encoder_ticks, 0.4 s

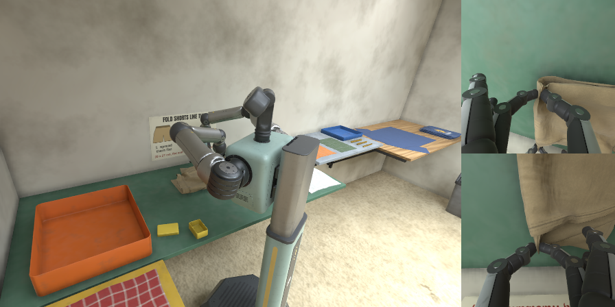R joints 109 40 -126 79 -67 15 60, 624 -355 63, 6 -2 -100, 37 93 0, 1, tips 0 -11 143, 23 78 145, 0 8 144, -23 85 143. L joints 103 -16 -106 89 -55 4 81, 396 -255 65, 6 -30 -95, 46 86 -24, 0, tips 0 12 143, 23 -88 140, 0 -6 144, -23 -78 145. Torso joints 666. Base. Camera -324 871 830, 47 -78 -42, -84 -54 7
3286,2507,617,2946,1281,2218,2727,1,0,-11,143,23,78,145,0,8,144,-23,85,143,3218,1864,843,3058,1422,2096,2967,0,0,12,143,23,-88,140,0,-6,144,-23,-78,145,666,0,0,2048

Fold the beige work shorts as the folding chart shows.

3266,2520,625,2941,1284,2206,2713,0,0,8,134,23,78,145,0,-21,127,-23,89,140,3198,1850,833,3038,1433,2092,2960,0,0,-7,133,23,-89,141,0,22,126,-23,-78,145,666,0,0,2048
